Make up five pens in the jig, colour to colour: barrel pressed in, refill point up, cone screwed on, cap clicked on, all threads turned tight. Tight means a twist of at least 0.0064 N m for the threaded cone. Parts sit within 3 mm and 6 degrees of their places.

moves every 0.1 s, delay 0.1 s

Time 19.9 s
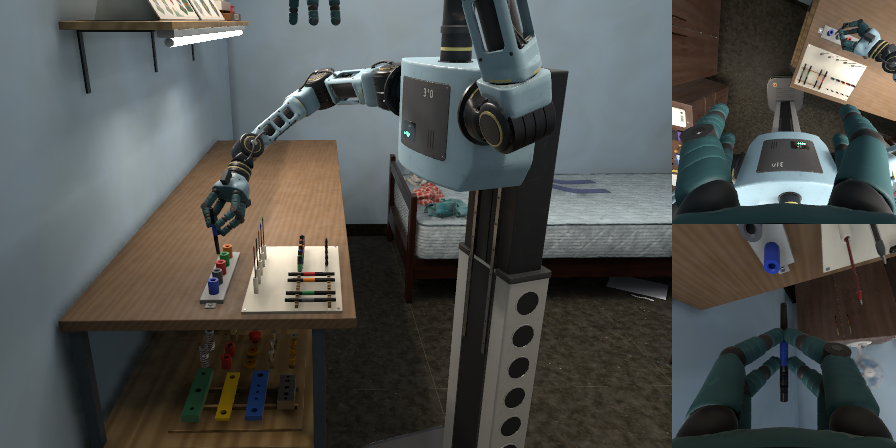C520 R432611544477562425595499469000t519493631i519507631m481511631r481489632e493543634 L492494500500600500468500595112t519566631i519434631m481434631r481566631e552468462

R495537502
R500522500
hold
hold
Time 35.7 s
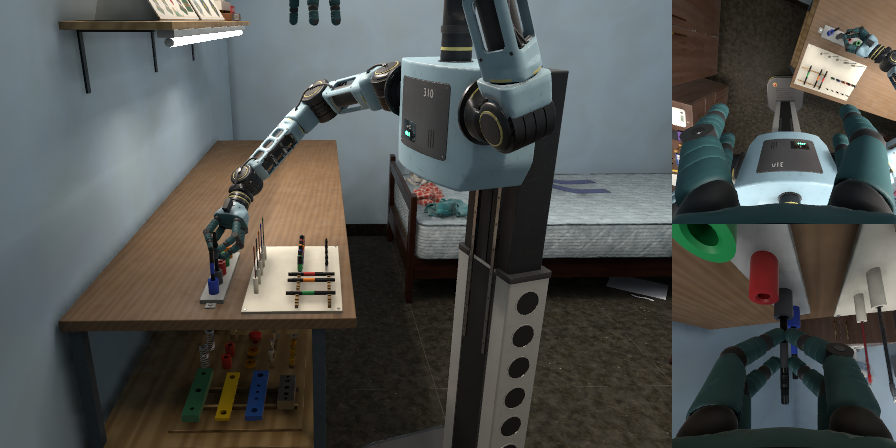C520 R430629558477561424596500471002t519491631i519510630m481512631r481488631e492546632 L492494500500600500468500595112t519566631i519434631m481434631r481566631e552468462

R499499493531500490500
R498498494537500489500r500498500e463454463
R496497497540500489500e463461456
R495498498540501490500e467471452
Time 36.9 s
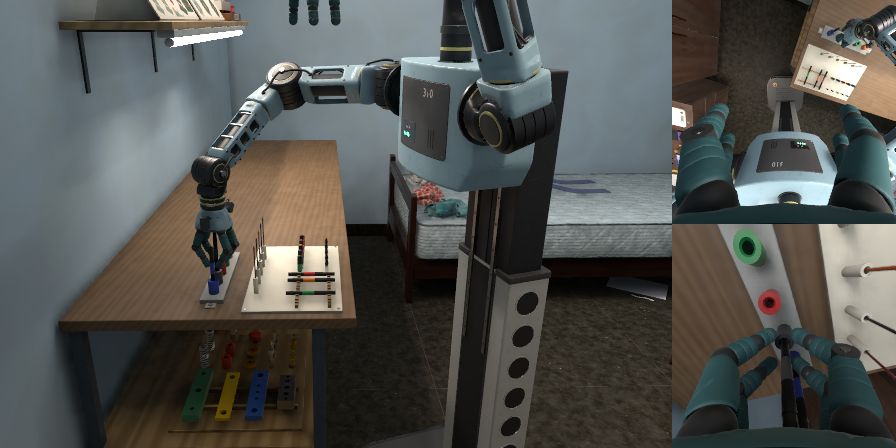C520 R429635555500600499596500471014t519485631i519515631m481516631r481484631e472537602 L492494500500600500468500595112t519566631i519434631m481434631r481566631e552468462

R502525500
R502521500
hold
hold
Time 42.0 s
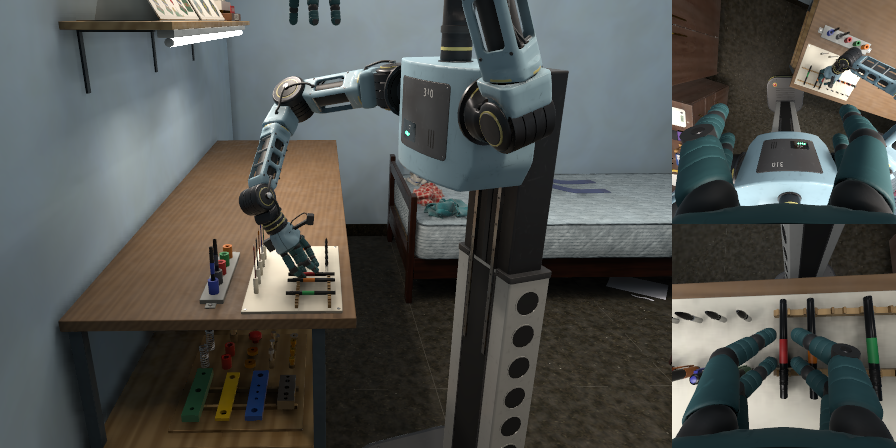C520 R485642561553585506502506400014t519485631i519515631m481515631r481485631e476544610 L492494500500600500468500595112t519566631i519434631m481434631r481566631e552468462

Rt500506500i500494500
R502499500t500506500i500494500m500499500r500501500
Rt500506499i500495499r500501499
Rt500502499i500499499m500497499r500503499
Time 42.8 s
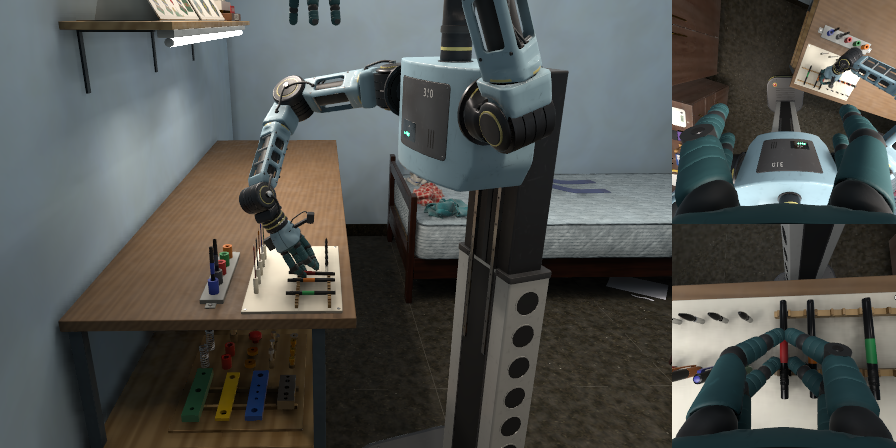C520 R485639561553585506502506400000t519494630i519507631m481511632r481489631e476541612 L492494500500600500468500595112t519566631i519434631m481434631r481566631e552468462

R496433503497483519500r500506498e515465531
R494427505496476527500m500494498e522466536
R490427507493472531500e529470540
R485430508490470533500
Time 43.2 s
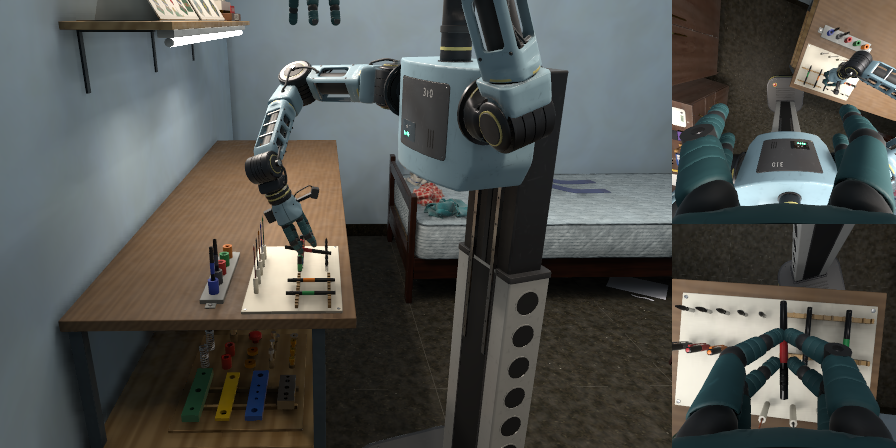C520 R483620562534594510518504402000t519494630i519507630m481511631r481489631e482531623 L492494500500600500468500595112t519566631i519434631m481434631r481566631e552468462

R478438509488470533500
R468448509485470532500
R460459510483470531500
R454470512481470530500
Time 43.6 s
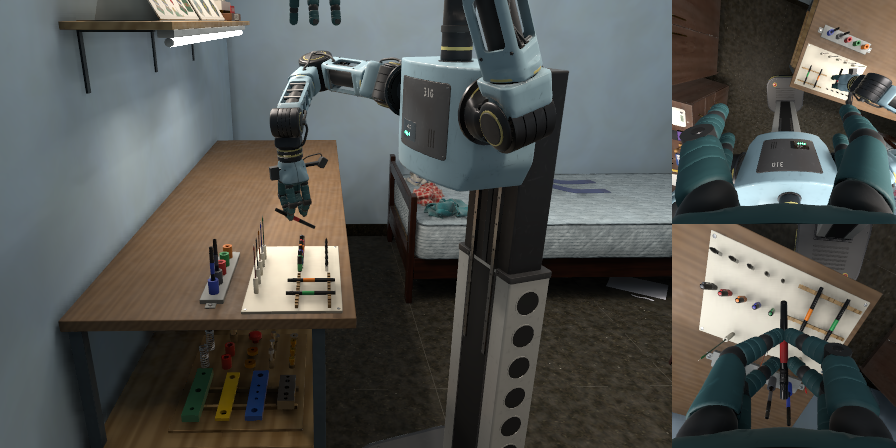C520 R474601564498600501547502412000t519494630i519507630m481511631r481489632e496529637 L492494500500600500468500595112t519566631i519434631m481434631r481566631e552468462

R450480513479470528500
R447489514477470526500
R442497514474470525500
R438504514472470523500
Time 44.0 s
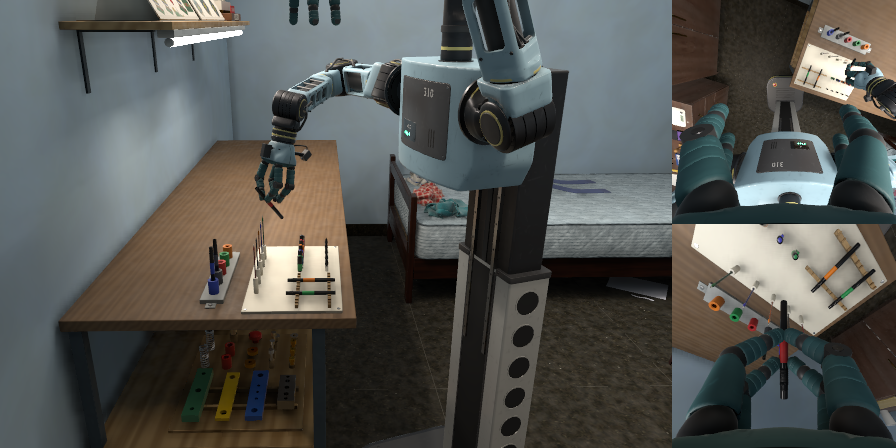C520 R459595567475593474572500430000t519494630i519507630m481511631r481489632e514535646 L492494500500600500468500595112t519566631i519434631m481434631r481566631e552468462

R438512513472472521500
R442520512473476518500t500501500i500497499
R447529511475480515500
R456541510479484512500
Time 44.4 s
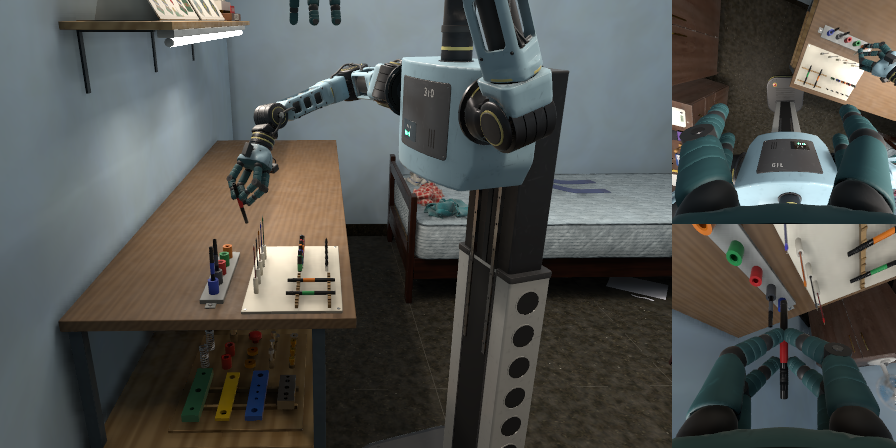C520 R441599569473575440590498456000t519494631i519507630m481511631r481489632e513536646 L492494500500600500468500595112t519566631i519434631m481434631r481566631e552468462

R465552509482488510500t500502499e451503476 Le499500502
R476554507487492508500
R487549503491496506500
R494534501
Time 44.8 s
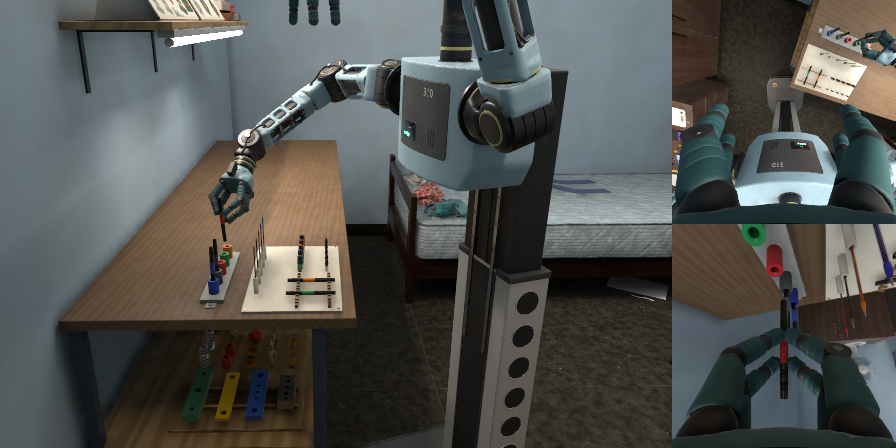C520 R431613571477560423595499470000t519494631i519507630m481511631r481489632e500537639 L492494500500600500468500595112t519566631i519434631m481434631r481566631e553468462

R499520499
hold
hold
hold
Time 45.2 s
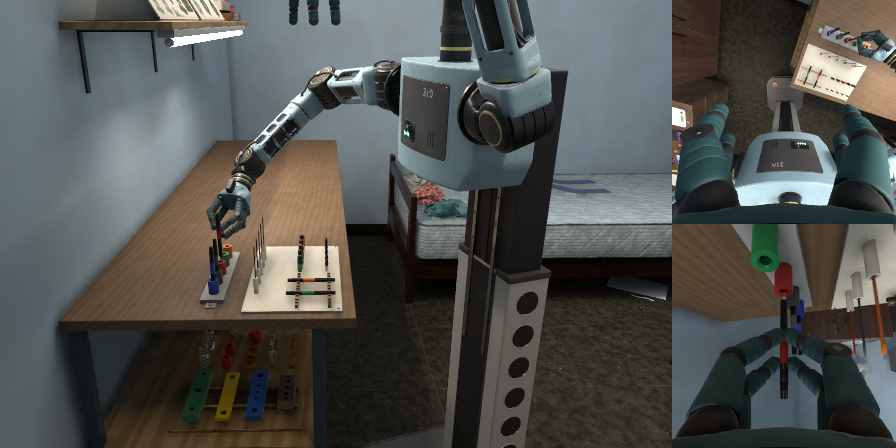C520 R430620571476557422596500471000t519494630i519507630m481511631r481489632e497539637 L492494500500600500468500595112t519566631i519434631m481434631r481566631e553468462

hold
R501499500
hold
hold
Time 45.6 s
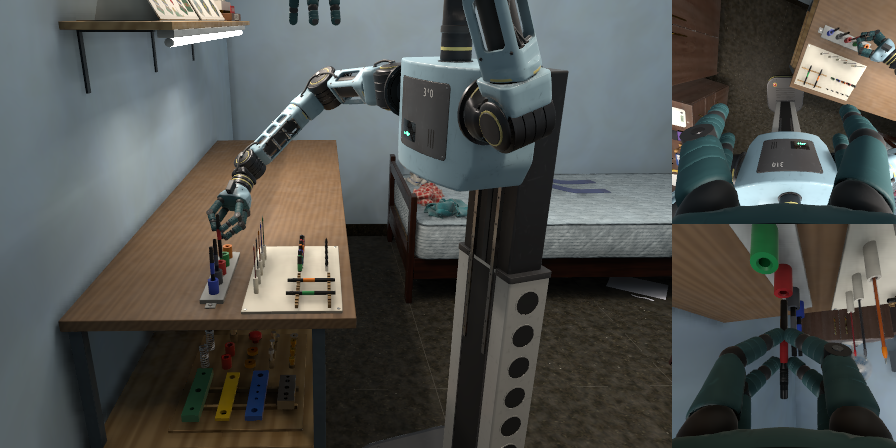C520 R430620571476557422596500471000t519494630i519507630m481511631r481489632e497539637 L492494500500600500468500595112t519566631i519434631m481434631r481566631e553468462

hold
R501501499
R501502498
R501505498
R501507498
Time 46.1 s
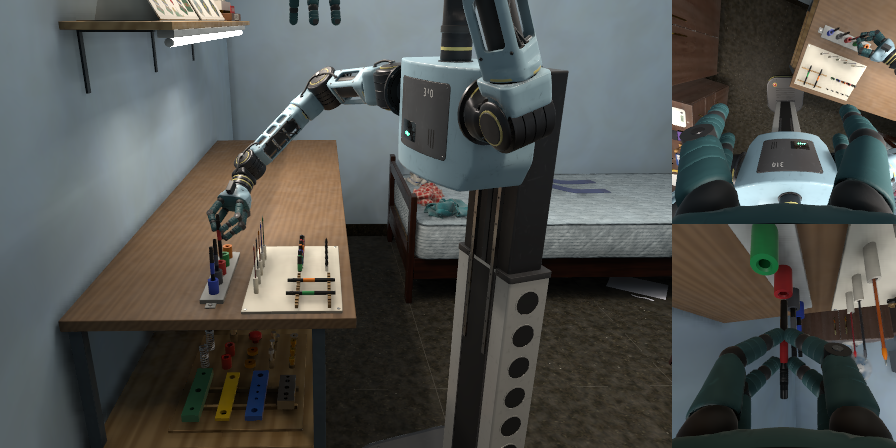C520 R430621571476557422596500471000t519494630i519507630m481511631r481489632e497540637 L492494500500600500468500595112t519566631i519434631m481434631r481566631e553468462

R501510499
R501512499
R501513499
R501512499
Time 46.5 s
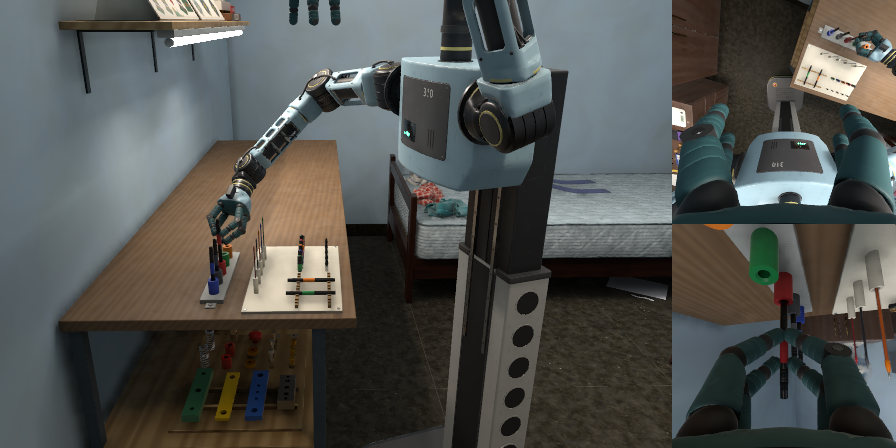C520 R430624571476557422596500471000t519494630i519507630m481511631r481489632e496541636 L492494500500600500468500595112t519566631i519434631m481434631r481566631e553468462

R501510500500500501500
hold
R501503500
hold
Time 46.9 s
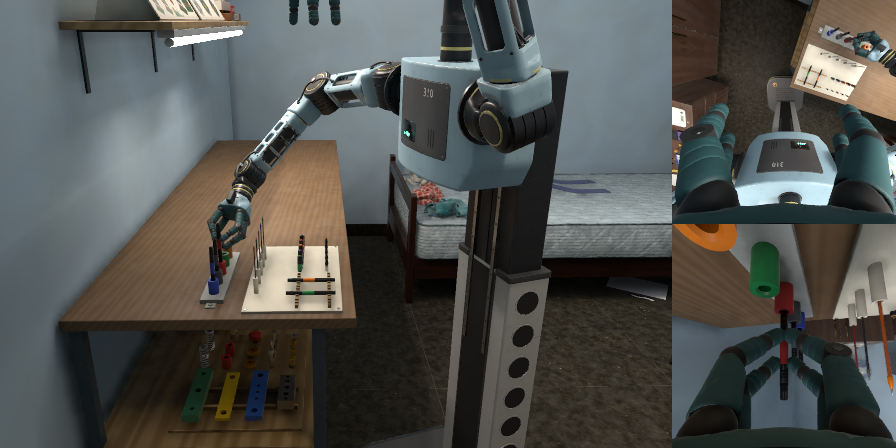C520 R430627571476557421596501471000t519494630i519507630m481511631r481489632e495543635 L492494500500600500468500595112t519566631i519434631m481434631r481566631e553468462

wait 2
R501501499t500501499i500498499m500495498r500506498
R501501498501500499500t500497500i500502500m500499499r500502499
R501501497506500497500t500493500i500507500m500503499r500497499
R501501496513499495500t500492501i500508501m500504500r500496500
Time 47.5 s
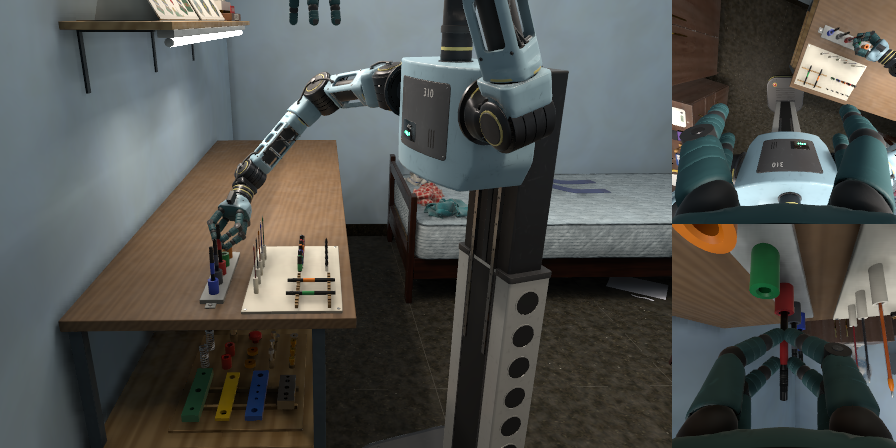C520 R430627571476557422596501471000t519492630i519508630m481511631r481489632e494543635 L492494500500600500468500595112t519566631i519434631m481434631r481566631e552468462

R501500494523499492500m500504500r500496500
R500499493531500490500e479471485
R499499493537500489500e472466477
R497499494540500489500t500499500e467465465
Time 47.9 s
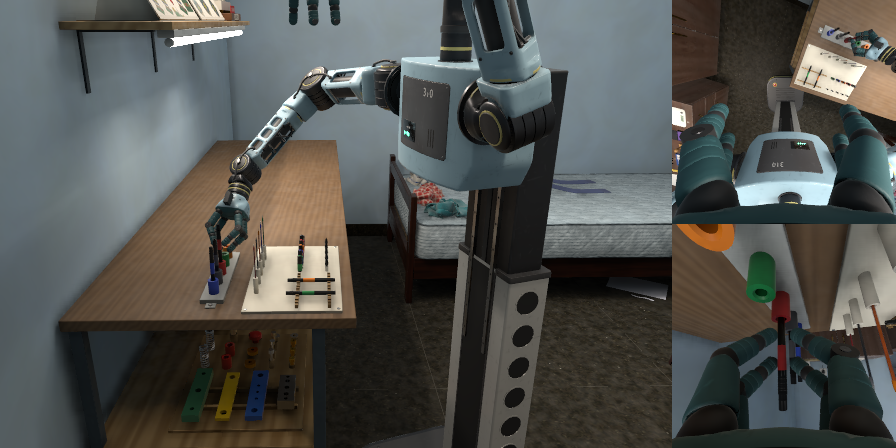C520 R430629569483575436596498472013t519485631i519515631m481515631r481485631e490536631 L492494500500600500468500595112t519566631i519434631m481434631r481566631e553468462

R496499495541500490500e463470456
R495500495540501490500e464478451
R496501496537501491500e468488451
R497504495533501492500e473500454
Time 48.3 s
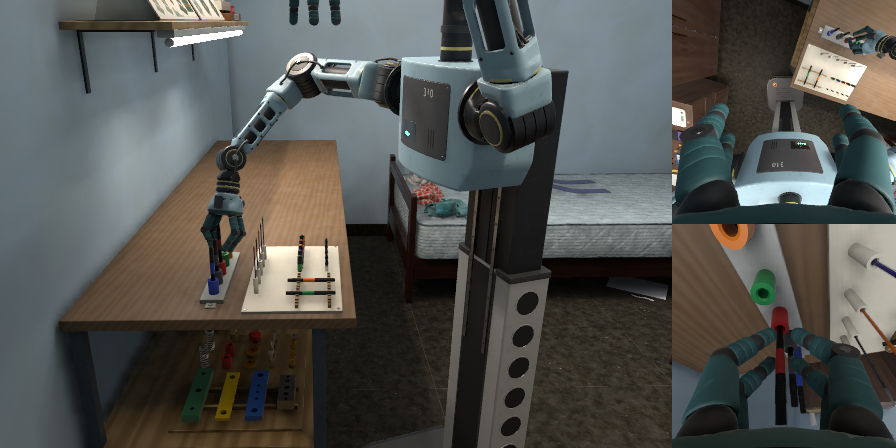C520 R429629568493595471596498472014t519485631i519515631m481516631r481484631e480528618 L492494500500600500468500595112t519566631i519434631m481434631r481566631e553468462

R499509496526500494500e479510462
R500516496518500496500e485518472
R501521498510500498500e491522481
R501525499e495527489
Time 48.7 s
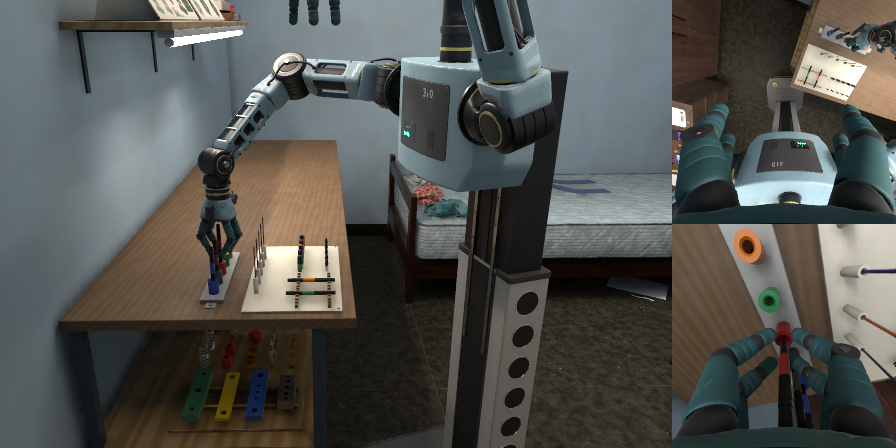C520 R429633568499600497596500471014t519485631i519515631m481516631r481484631e474531609 L492494500500600500468500595112t519566631i519434631m481434631r481566631e553468462

R502526499e498528494
R502525500501500500500e500526496
R502521500e500520496
Re500513497
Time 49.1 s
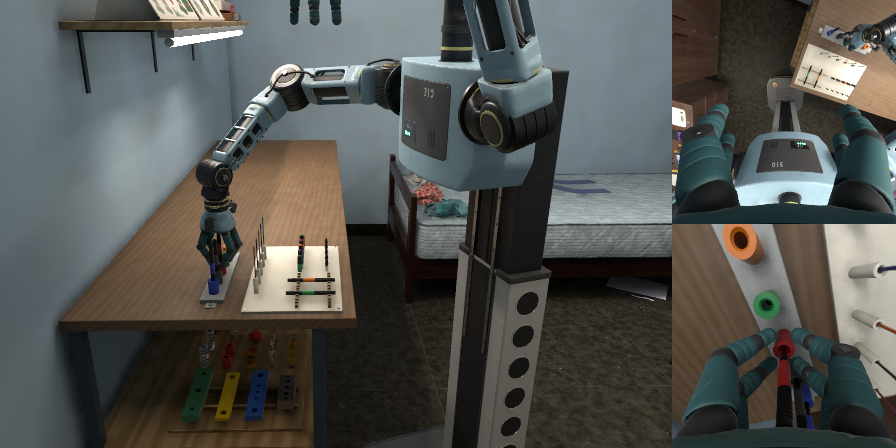C520 R429639567500600500596500471014t519485631i519515631m481516631r481484631e474538608 L493494500500600500468500595112t519566631i519434631m481434631r481566631e552468462

R502511501
hold
hold
hold
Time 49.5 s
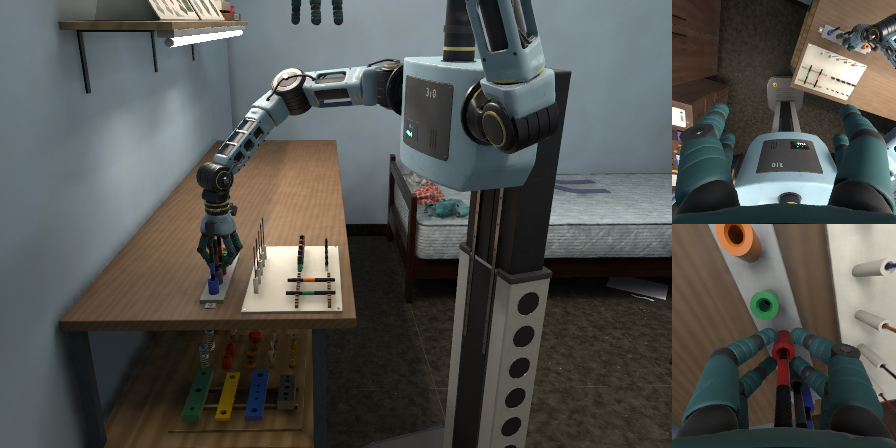C520 R429640567499600500596501471014t519485631i519515631m481516631r481484631e474539608 L493494499500600500468500595112t519566631i519434631m481434631r481566631e552468462

R502496502e503501506
R502480502e506495514
R501455501
R501431500
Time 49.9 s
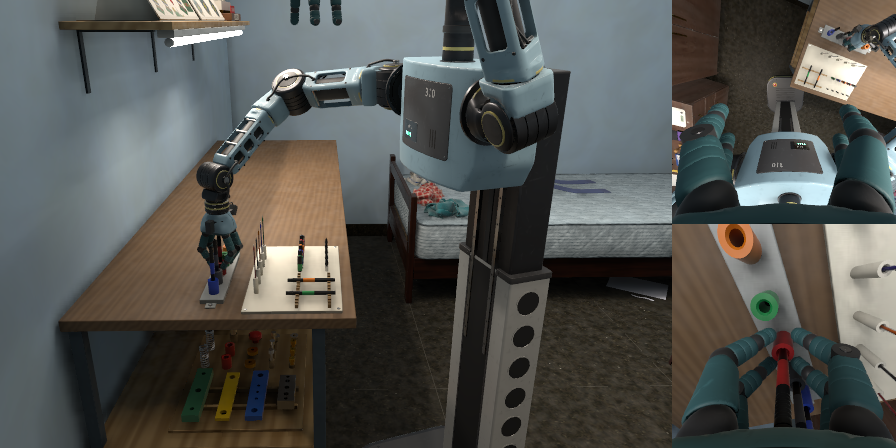C520 R429638567500600500596500471014t519485631i519515631m481516631r481484631e475538611 L492494500500600500468500595112t519566631i519434631m481434631r481566631e552468462

R505414498501502500500
R513412494502505499500
R531429483506515497500
R551453471511527494500e498475493
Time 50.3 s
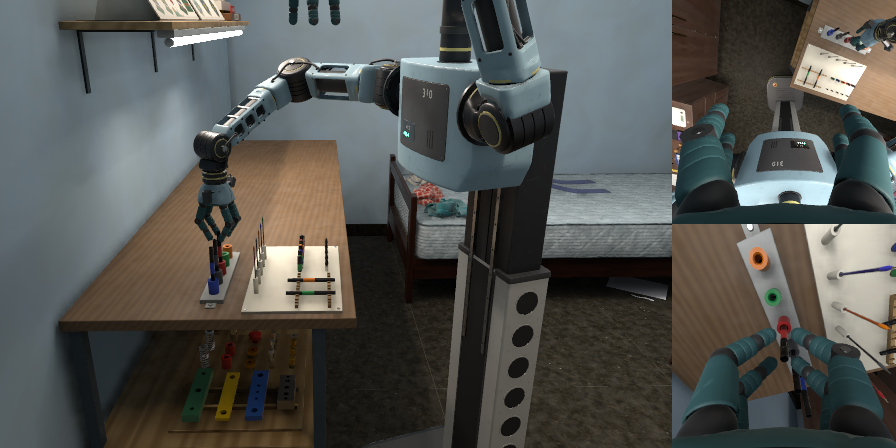C520 R430614567500600501595501468014t519485631i519515631m481516631r481484631e479528618 L492494500500600500468500595112t519566631i519434631m481434631r481566631e553468462

R568475461515537491500
R577489455516542488500
R581497453516544486500
R581501453514545484500
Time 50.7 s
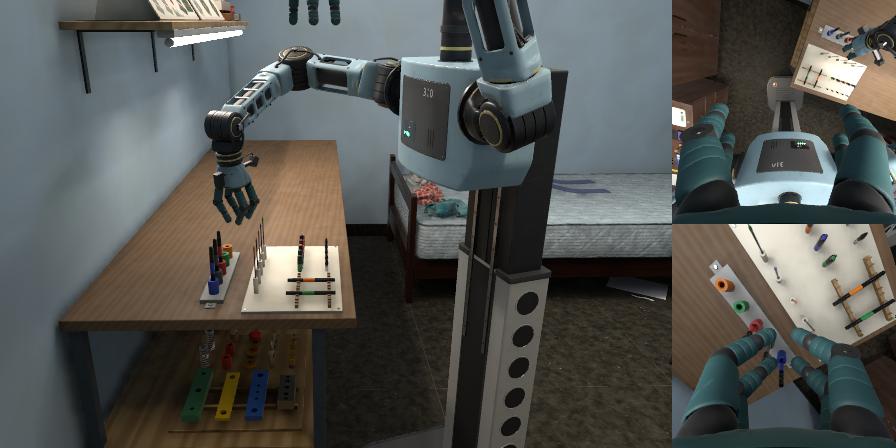C520 R449605556511599513577500437014t519485631i519515631m481516631r481484631e476524611 L492494500500600500468500595112t519566631i519434631m481434631r481566631e553468462

R578509455512545483500
R573518458510543482500e488513469
R564533464508540482500
R553547470505537484500
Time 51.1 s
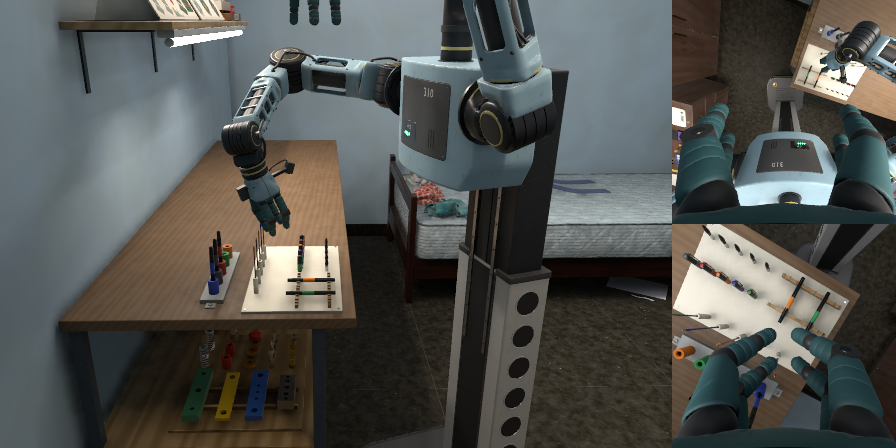C520 R472608543533593515541500409014t519485631i519515631m481516631r481484631e472527601 L492494500500600500468500595112t519566631i519434631m481434631r481566631e552468462

R539558479503531486500
R528564487501524489500
R518561493500518492500
R512552497500513495500
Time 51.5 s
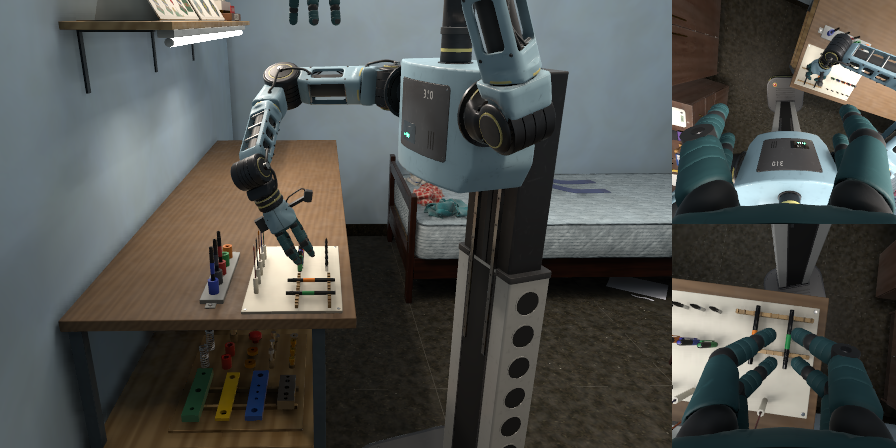C520 R484625536550587506511501401014t519485631i519515631m481516631r481484631e471539596 L492494500500600500468500595112t519566631i519434631m481434631r481566631e552469463

R507535498
hold
R502508500
hold
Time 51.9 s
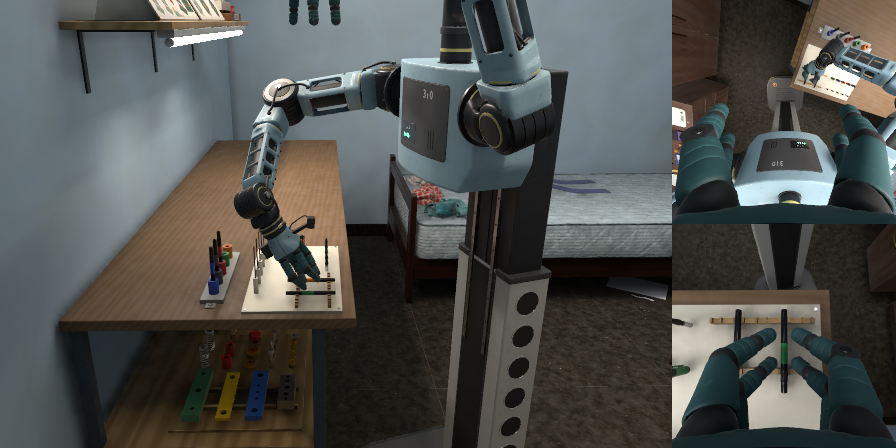C520 R486636535553585502502500400014t519485631i519515631m481516631r481484631e471544594 L492494500500600500468500595112t519566631i519434631m481434631r481566631e552469462

R501501500
hold
hold
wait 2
R501506500
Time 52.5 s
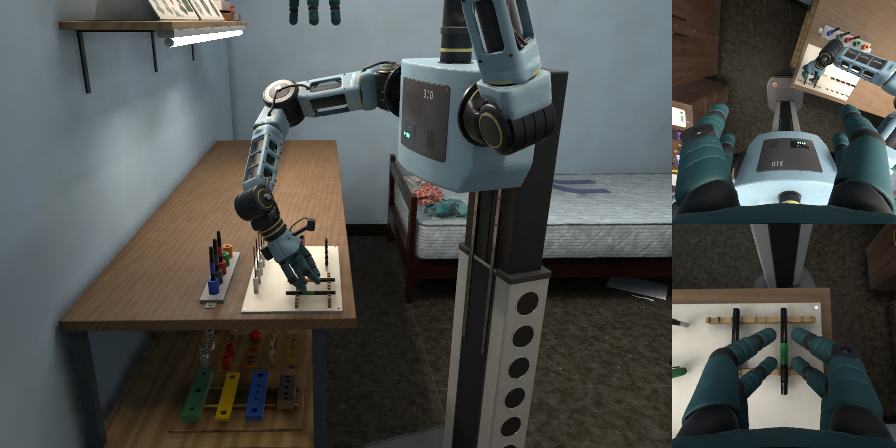C520 R486637535553585501502500400014t519485631i519515631m481516631r481484631e471544594 L492494500500600500468500595112t519566631i519434631m481434631r481566631e552469462

R501511500
R501515500
R501513499
R501509499
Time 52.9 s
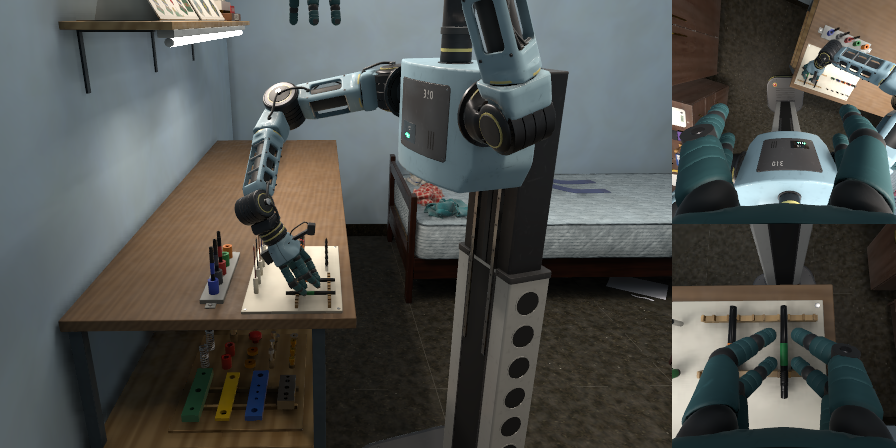C520 R486640535553585501502500400014t519485631i519515631m481516631r481484631e471546593 L492494500500600500468500595112t519566631i519434631m481434631r481566631e552469462

hold
R501501500500500500500
R501500500
hold
hold
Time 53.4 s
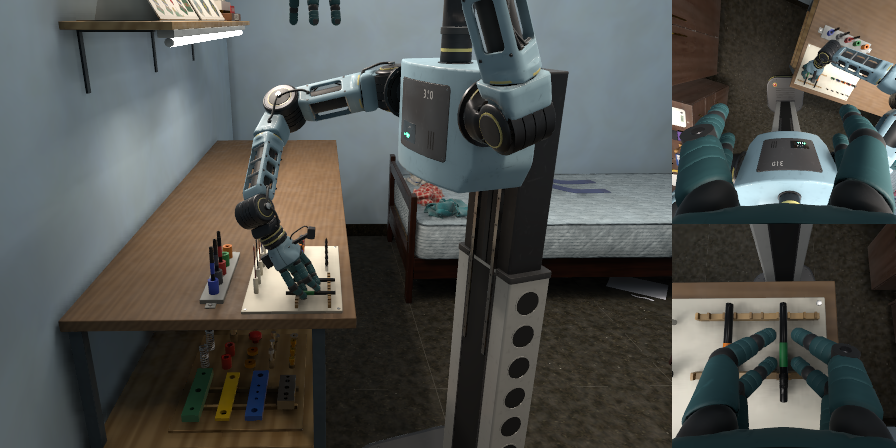C520 R486642535553585501502500400014t519485631i519515631m481516631r481484631e471547593 L492494500500600500468500595112t519566631i519434631m481434631r481566631e552469462

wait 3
Rt500505500i500494500m500495500r500506500
hold
Rt500505500i500494500m500495500r500506500
Rt500505500i500494500m500495500
Rt500505500i500494500m500499500r500501500
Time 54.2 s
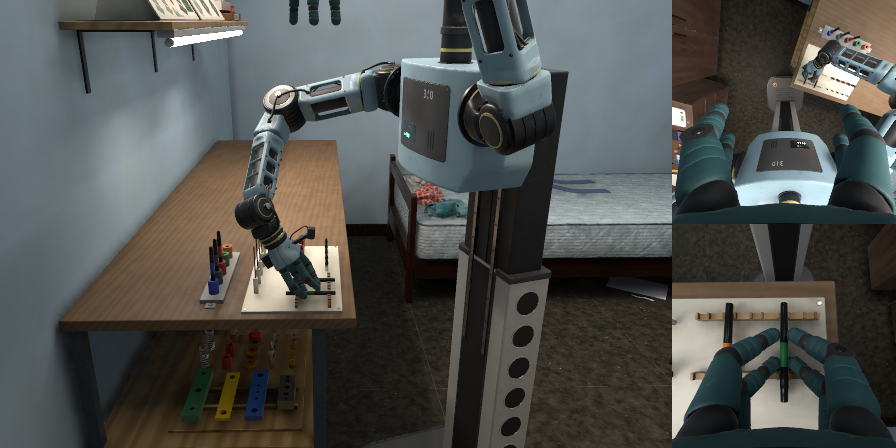C520 R486642535553585501502500400004t519490631i519510631m481512631r481488632e471547593 L492494500500600500468500595112t519566631i519434631m481434631r481566631e552469462

Rt500505500r500501499
R501493500t500502499i500496498m500494498r500507498
R501480500t500504497i500492495m500489495r500512495
R500461503499497504500t500502498i500496497m500493497r500508497
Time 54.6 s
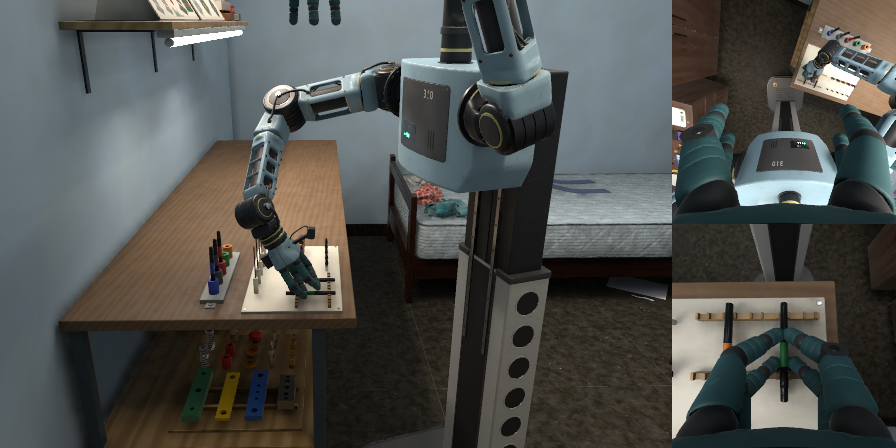C520 R486641535553585501502500400000t519493631i519506632m481512632r481489632e471546593 L492494500500600500468500595112t519566631i519434631m481434631r481566631e552469462

R498443507499490512500
R495431512498483521500
R492425517496477528500
R489425522494473532500
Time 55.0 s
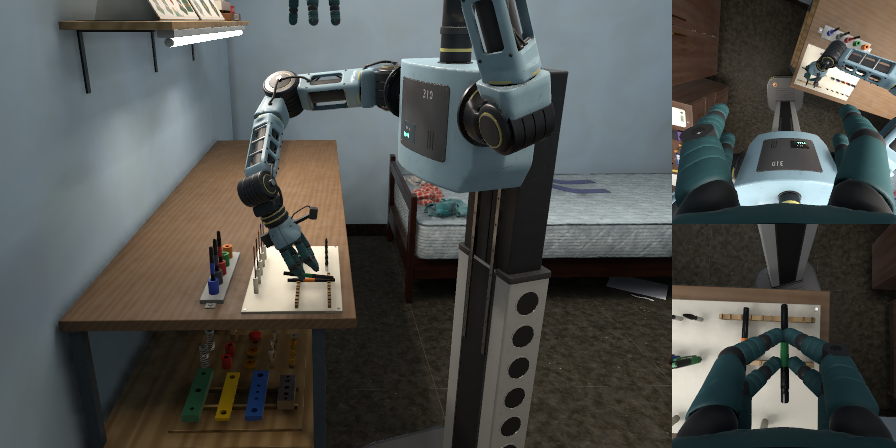C520 R485625538541591504512499401000t519493630i519506631m481512631r481490632e471532601 L492494500500600500468500595112t519566631i519434631m481434631r481566631e552469462

R485428525491471533500e524450547
R478437530488470534500
R470447534486470533500e546490573
R461459540483470532500e562519583
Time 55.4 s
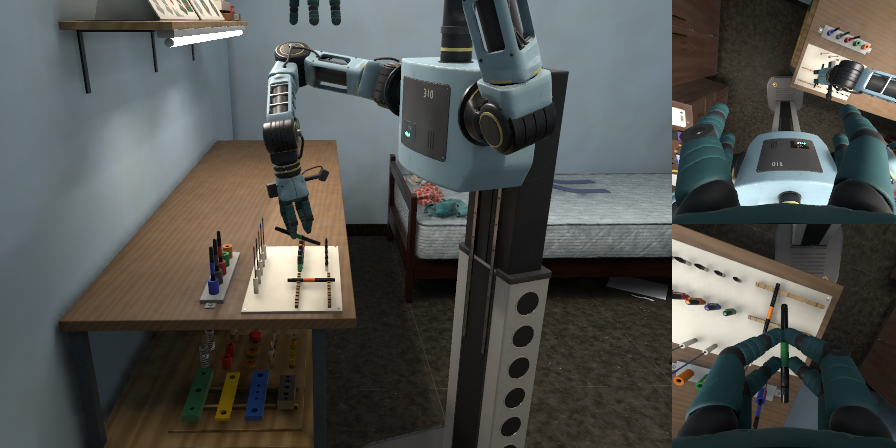C520 R478604545507600501541498409000t519493630i519506631m481512631r481490632e481519618 L492494500500600500468500595112t519566631i519434631m481434631r481566631e553468462

R451471546481470531500e579540586
R443483552479470529500
R438494557477471528500
R436502560475471526500
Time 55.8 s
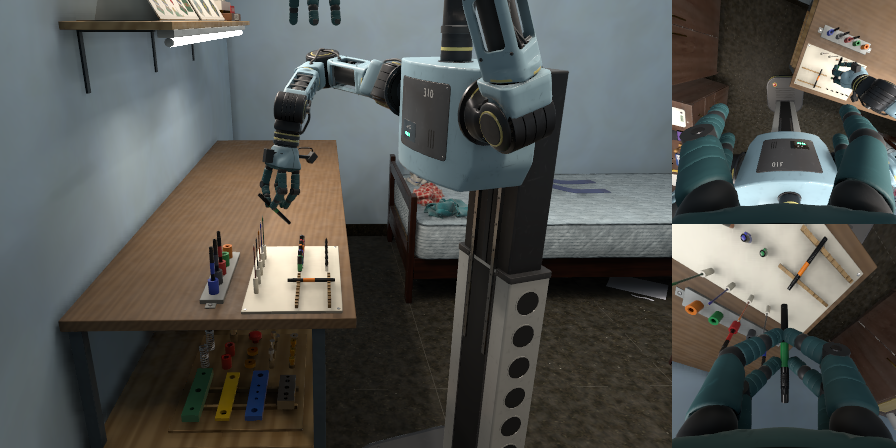C520 R463595558480595477568497427000t519493630i519506631m481512631r481490632e505532643 L492494500500600500468500595112t519566631i519434631m481434631r481566631e552468462

R433507561474472524500
R434515558473474522500
R438525552474477519500
R445536545476481516500
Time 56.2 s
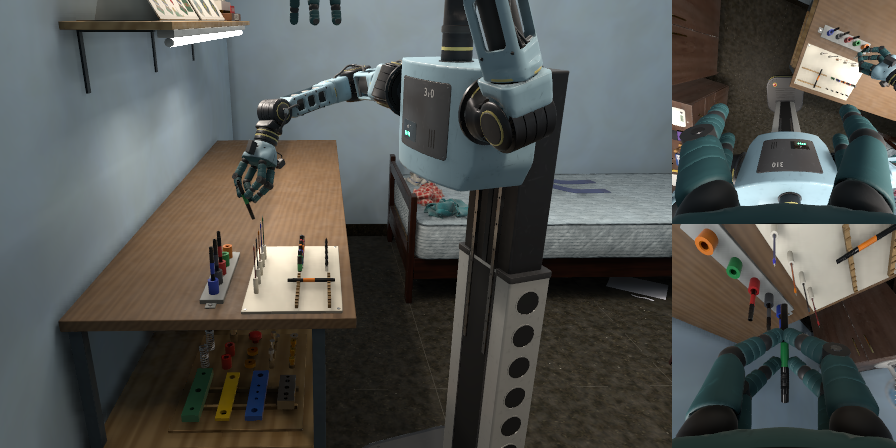C520 R444597573474579444588496452000t519493630i519506631m481512631r481490632e518538648 L492494500500600500468500595112t519566631i519434631m481434631r481566631e552468462

R457549535480485513500
R469556525485490511500e448497477 Le500500501
R481555516491495509500
R490547508494498507500
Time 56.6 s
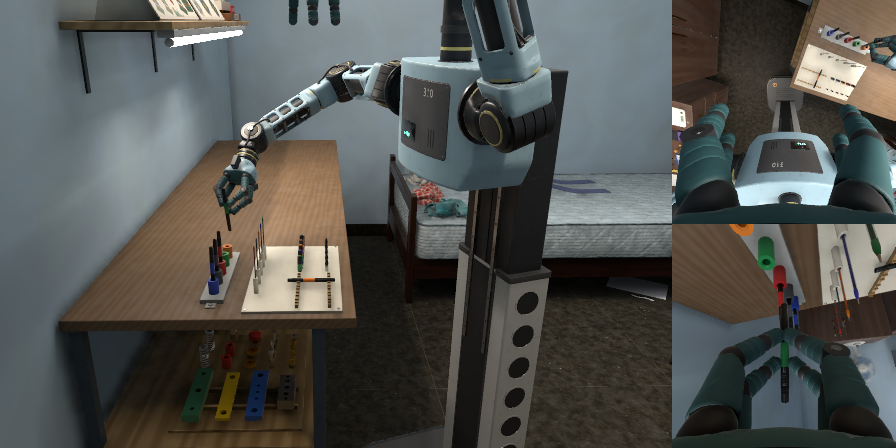C520 R431611583477561424595497469000t519493630i519506631m481512631r481490632e504536642 L492494500500600500468500595112t519566631i519434631m481434631r481566631e553468462

R497533502497499504500t500501499
hold
hold
hold
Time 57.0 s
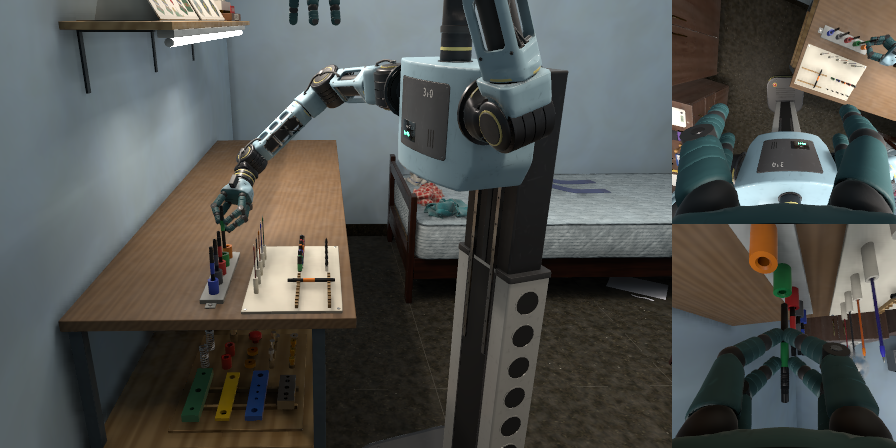C520 R429621584476557422596500471000t519493630i519506630m481512631r481490632e500539639 L492494500500600500468500595112t519566631i519434631m481434631r481566631e553468462

hold
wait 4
R501500499
R501502499
R501505499
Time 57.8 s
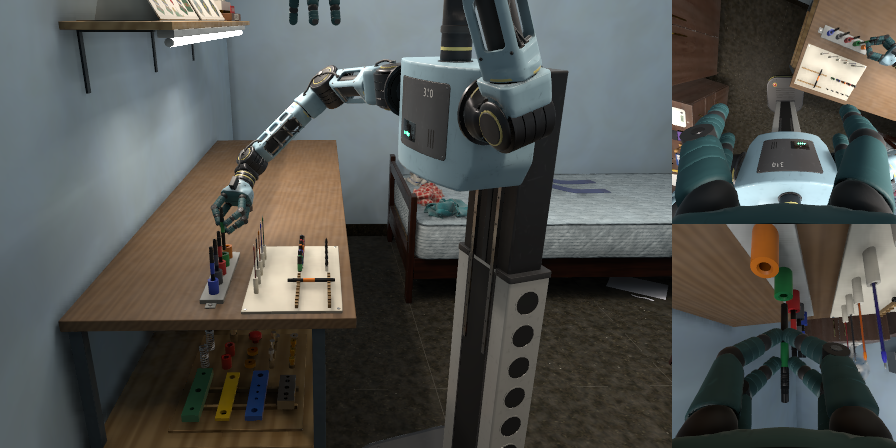C520 R429621584476558422596500471000t519492630i519506630m481512631r481490632e499539639 L492494500500600500468500595112t519566631i519434631m481434631r481566631e553468462

R501507499
R501510499
R501512500
R501513500500500500500
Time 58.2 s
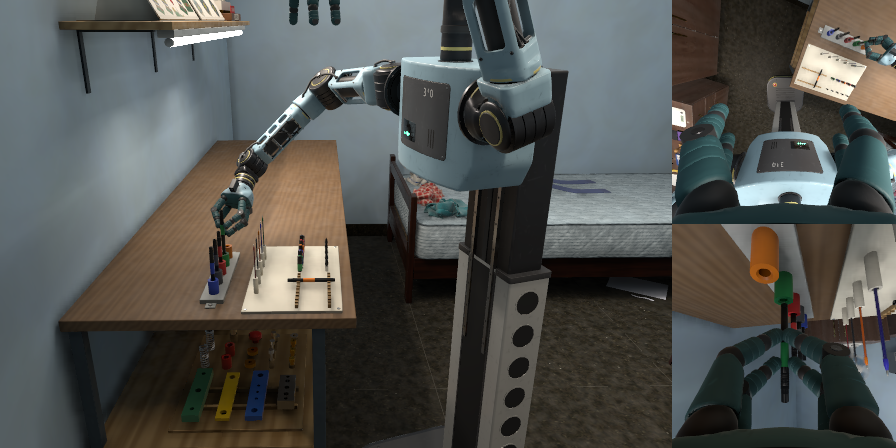C520 R429624584476558422596500471000t519492630i519506630m481512631r481490632e498540638 L492494500500600500468500595112t519566631i519434631m481434631r481566631e553468462

R501512499
R501509500
R501507499
hold
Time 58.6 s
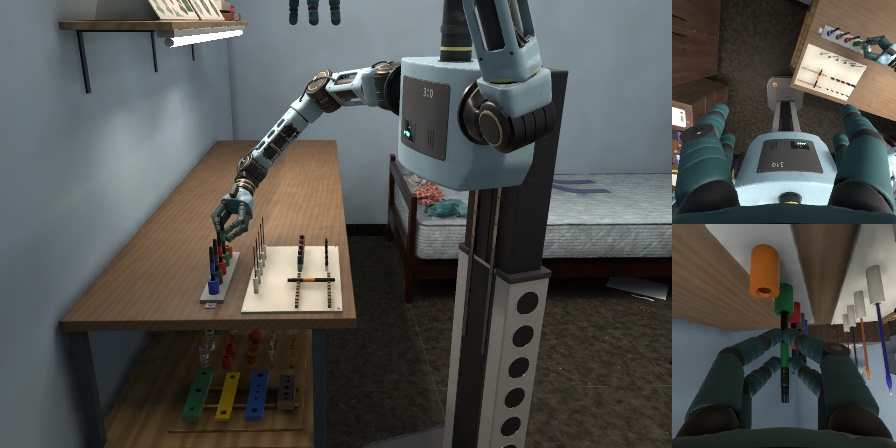C520 R429628584476557422596500471000t519492630i519506630m481512631r481490632e496542636 L492494500500600500468500595112t519566631i519434631m481434631r481566631e553468462

hold
hold
hold
Rt500501500i500498499m500494498r500505498
R502500498501500499500t500498500i500502500m500498499r500501499
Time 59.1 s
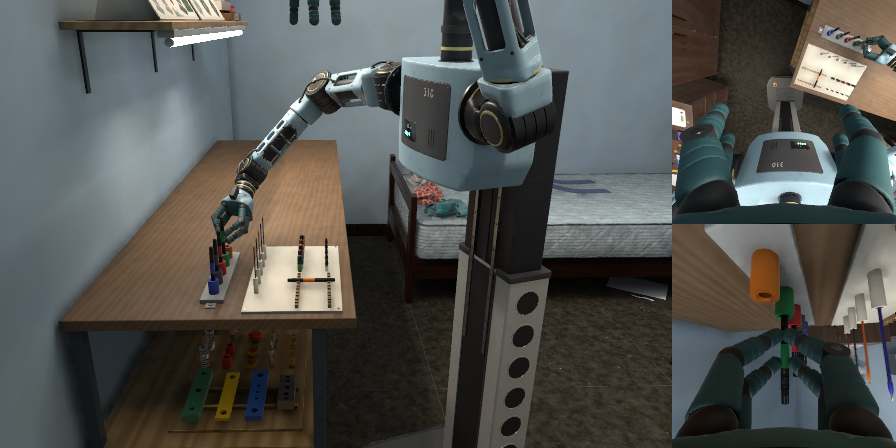C520 R429628584476557422596500471000t519492630i519506630m481512631r481490631e496542636 L492494500500600500468500595112t519566631i519434631m481434631r481566631e553468462

R502500497507500498500t500494501i500508501m500502500r500497500
R502500496514500495500t500493501i500509501m500504500r500495500
R501499495524499492500e499487501
R500498493532499490500t500497500i500504500e495485498
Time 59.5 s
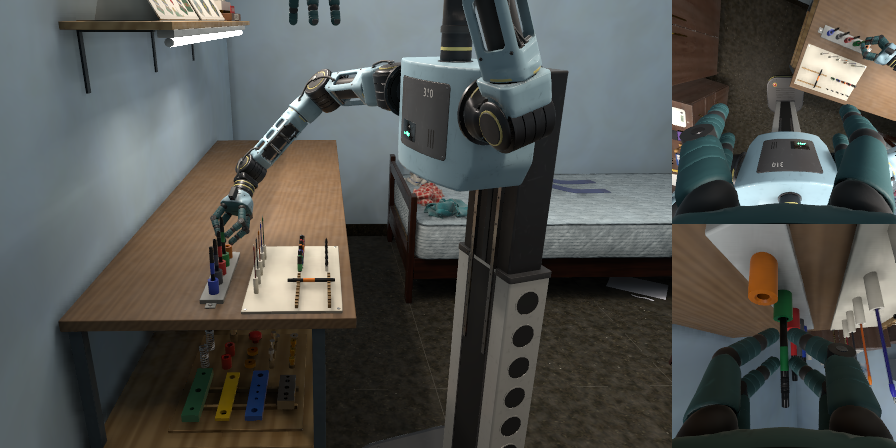C520 R430629583479566428596499471011t519486631i519514631m481514631r481486631e496540636 L492494500500600500468500595112t519566631i519434631m481434631r481566631e553468462

R499498493537500489500e488485492
R497498493539500490500e481486485
R496499494539501490500e475489478
R495499494538500491500e469494471
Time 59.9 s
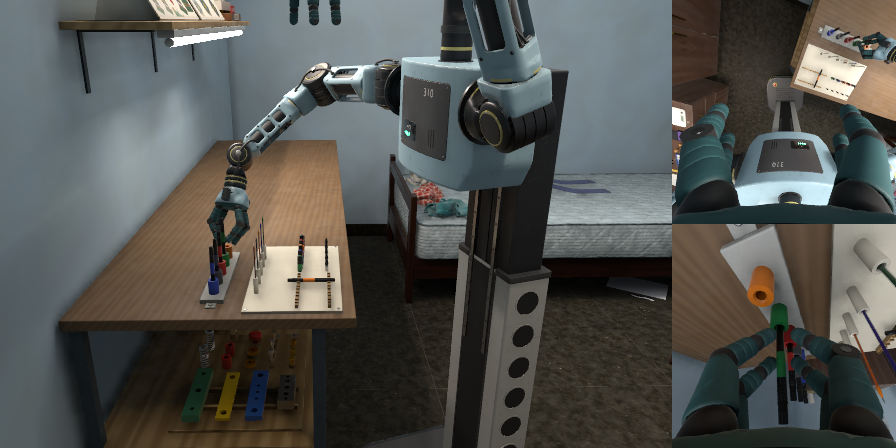C520 R430630582490590458596498472014t519485631i519515631m481515631r481485631e492536633 L492494500500600500468500595112t519566631i519434631m481434631r481566631e553468462

R495501495535501491500e470497468
R497503495532501492500
R499508496525501494500
R501514496518500495500
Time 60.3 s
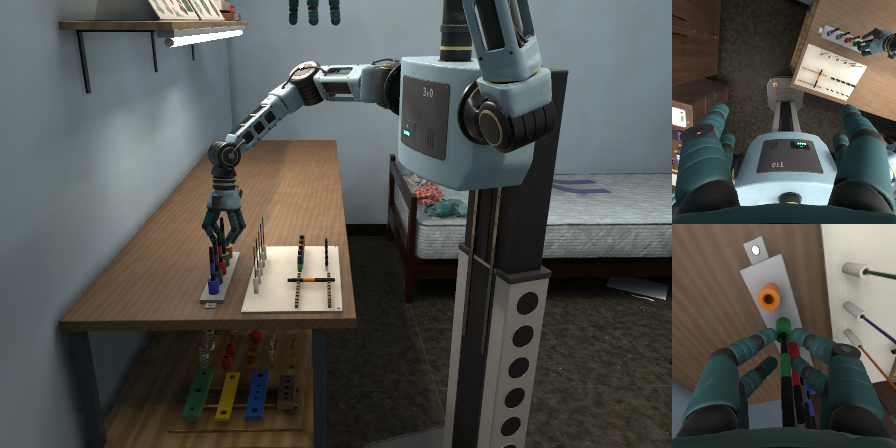C520 R429631581498600490596499471014t519485631i519515631m481515631r481485631e483535624 L492494500500600500468500595112t519566631i519434631m481434631r481566631e553468462

R501520497511500497500
R501524498
R502526499
R502526500
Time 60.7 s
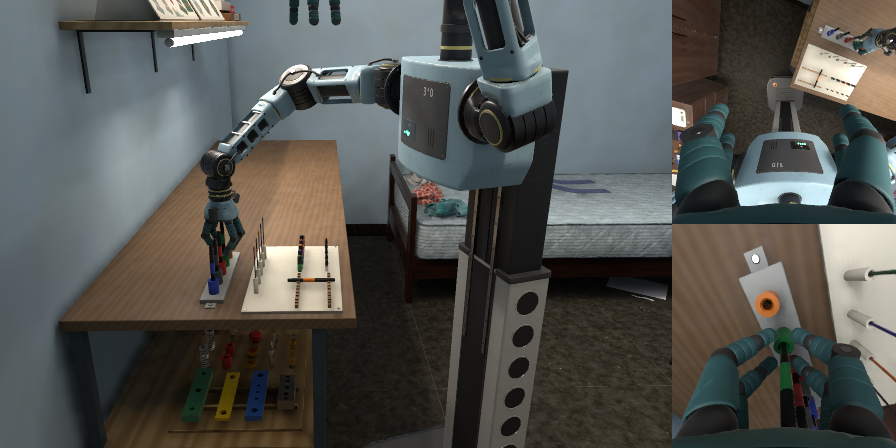C520 R428637580500600500596500471014t519485631i519515631m481515631r481485631e479537617 L492494500500600500468500595112t519566631i519434631m481434631r481566631e553468462

R503522501
hold
hold
hold
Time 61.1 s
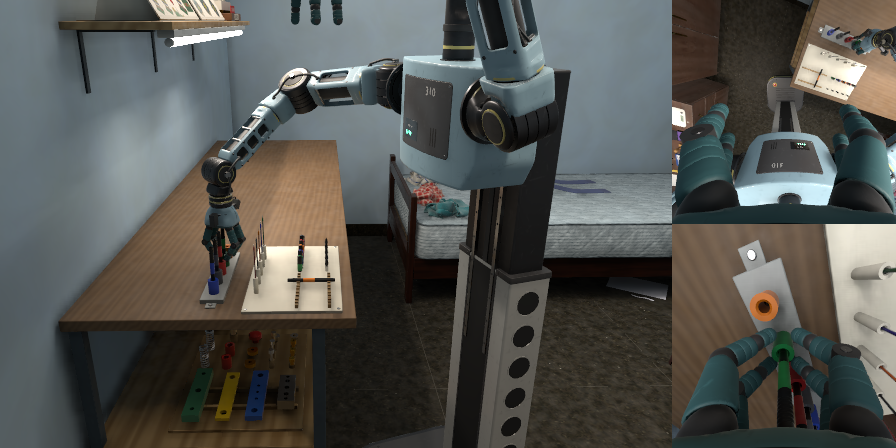C520 R429639580500600500596500471014t519485631i519515631m481515631r481485631e478539616 L493494499500600500468500595112t519566631i519434631m481434631r481566631e552468462

hold
hold
R501496501
R502480501
R501455501
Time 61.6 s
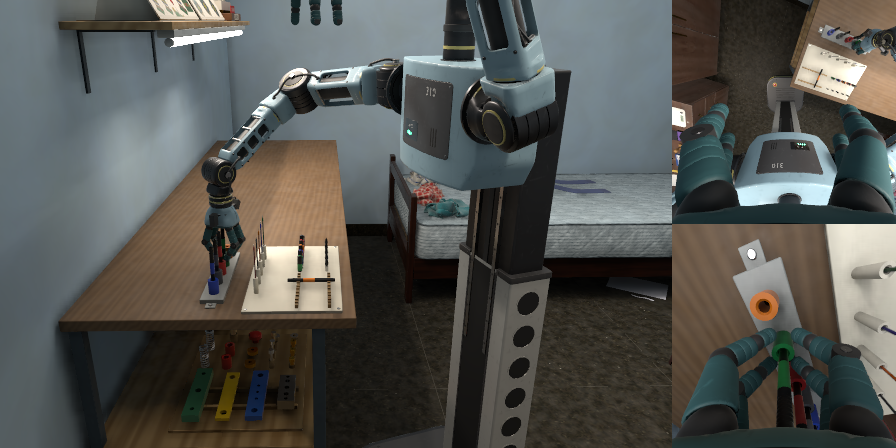C520 R429639580500600500596500471014t519485631i519515631m481515631r481485631e479539617 L493494499500600500468500595112t519566631i519434631m481434631r481566631e552468462

R501431500
R505415498501501500500
R512412495502504499500e516468520
R531430485506515497500
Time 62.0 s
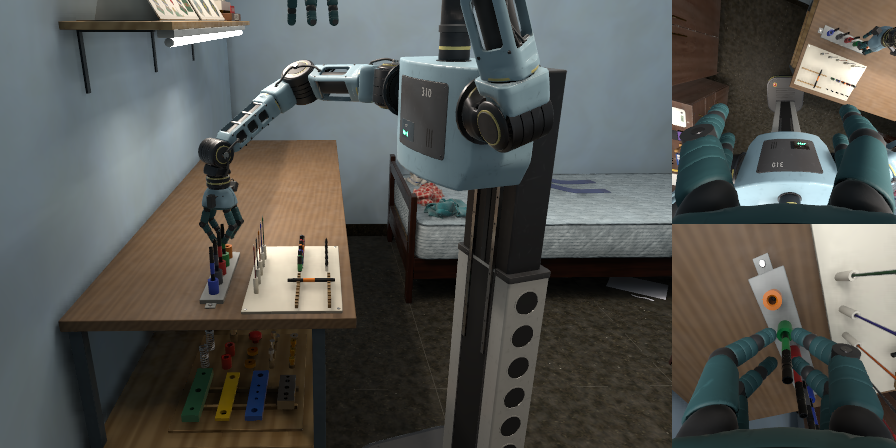C520 R428620580500600500595500470014t519485631i519515631m481515631r481484631e483530624 L492494500500600500468500595112t519566631i519434631m481434631r481566631e553468462

R551452474511527494500
R568475466515537491500
R577488461516542488500
R580496459515544486500
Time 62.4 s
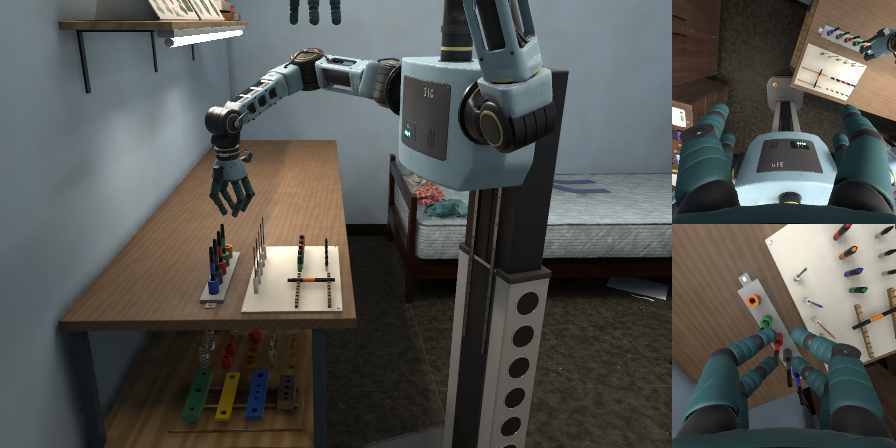C520 R443606573506599510584500446014t519485631i519515631m481515631r481484631e484525624 L492494500500600500468500595112t519566631i519434631m481434631r481566631e553468462

R581501459514545485500
R578509460512545483500e483501474
R573518463510544482500e484507475
R563533468508541482500e486517479
